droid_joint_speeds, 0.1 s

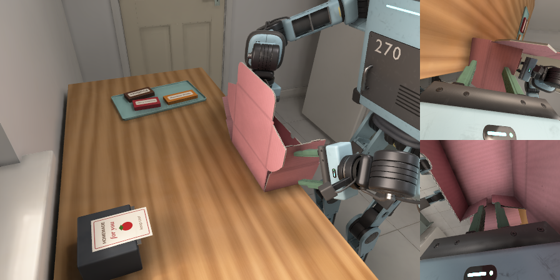R joints 78 22 -69 89 65 -99 -27, 491 -98 936, 2 1 -100, 100 -4 2, 23. L joints 53 47 -43 96 100 -58 28, 511 169 973, 21 -80 -56, -2 -57 82, 58. Torso joints 493. Base. Camera 898 571 1434, -28 -75 -60, -94 34 1

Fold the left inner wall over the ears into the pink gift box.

[0.01, 0.00, 0.00, 0.01, 0.00, -0.01, 0.01, 0.77, 0.08, -0.23, -0.25, -0.03, -0.09, 0.28, 0.08, 0.44, -0.001, 0.000, 0.000, 0.00]
